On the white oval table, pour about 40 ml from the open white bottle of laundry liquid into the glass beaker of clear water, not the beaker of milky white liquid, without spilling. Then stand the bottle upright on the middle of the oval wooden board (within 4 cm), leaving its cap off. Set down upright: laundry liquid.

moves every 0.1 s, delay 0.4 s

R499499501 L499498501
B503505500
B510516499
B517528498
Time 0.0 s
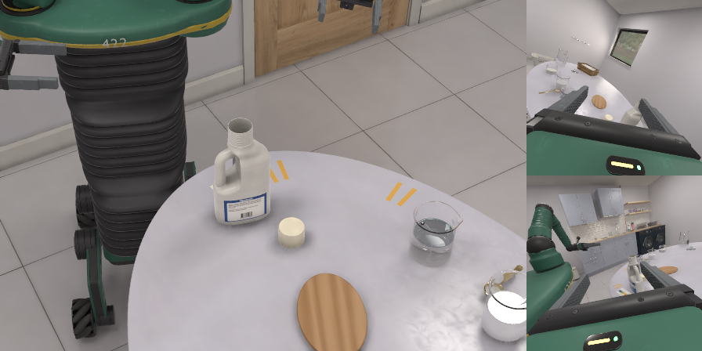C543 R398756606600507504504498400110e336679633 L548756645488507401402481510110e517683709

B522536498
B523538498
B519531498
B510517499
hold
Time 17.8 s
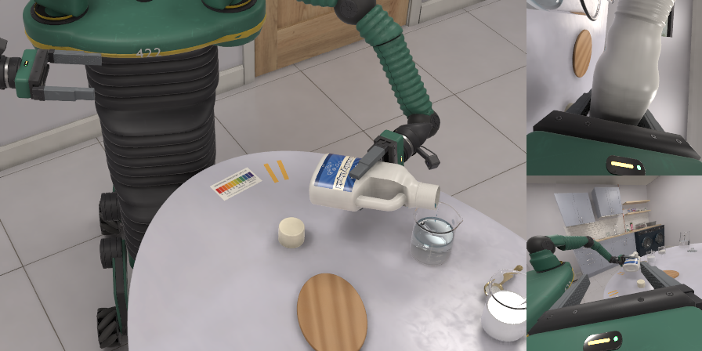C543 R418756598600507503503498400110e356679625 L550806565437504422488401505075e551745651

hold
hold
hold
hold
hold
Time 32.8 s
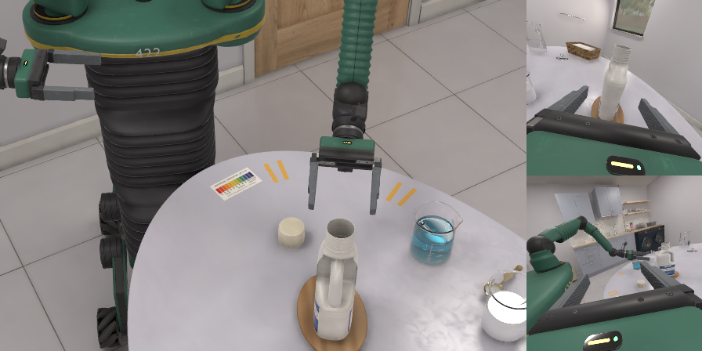C543 R417756598600507503503498400110e356679625 L541796541489529405401500512110e547711651

hold
hold
hold
hold
hold
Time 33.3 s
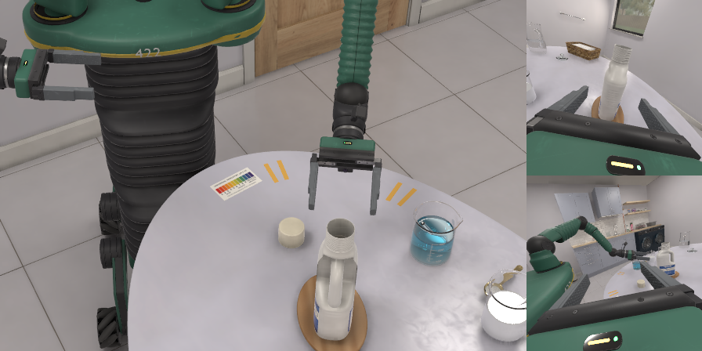C543 R417756598600507503503498400110e356679625 L541796541488529405401500512110e547711651

hold
hold
hold
hold
hold
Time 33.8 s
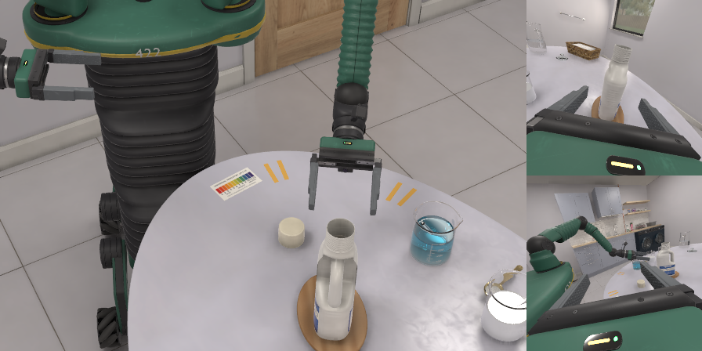C543 R417756598600507503503498400110e356679625 L541796541488529405401500512110e547711651

hold
hold
hold
hold
hold
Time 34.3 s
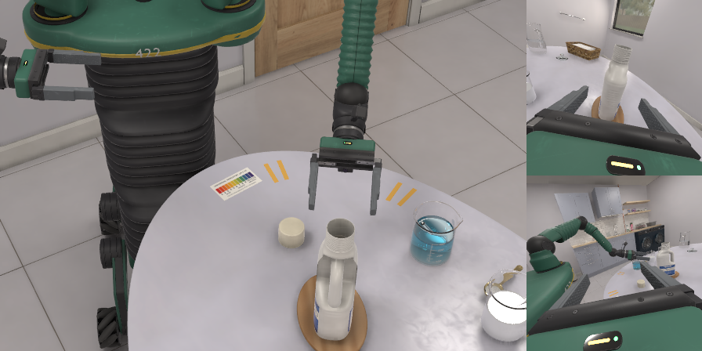C543 R417756598600507503503498400110e356679625 L541796541488529405401500512110e547711651

hold
hold
hold
hold
hold
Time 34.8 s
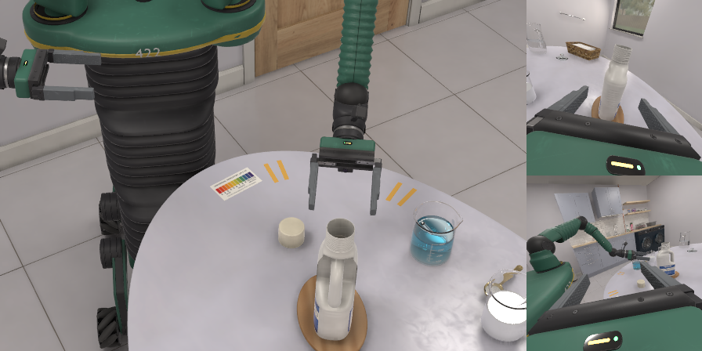C543 R417756598600507503503498400110e356679625 L541796541488529405401500512110e547711651

done
